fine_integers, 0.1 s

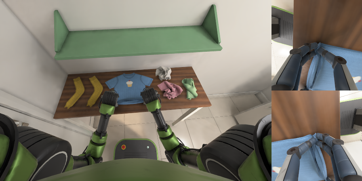R 438 -77 818, 0 0 -100, -100 5 0, 0, tips 0 -9 145, 12 5 147, -12 4 147. L 418 155 818, 0 0 -100, 97 23 0, 0, tips 0 8 145, 12 -6 147, -12 -5 147. Base. Camera 100 0 1531, 52 0 -85, 0 -100 0
43767,-7685,81805,-21578,22769,37,0,0,-888,14526,1152,547,14710,-1152,368,14700,41813,15535,81815,19549,24581,28,0,0,846,14527,1152,-588,14738,-1151,-495,14654,0,0,0

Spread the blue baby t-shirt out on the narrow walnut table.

43266,-7781,82832,-21714,22913,140,0,0,1495,13230,1151,-1355,13712,-1151,-1536,13673,41312,15550,82840,19640,24695,-160,0,0,-1566,13209,1152,1402,13688,-1151,1362,13669,-2,-1,0
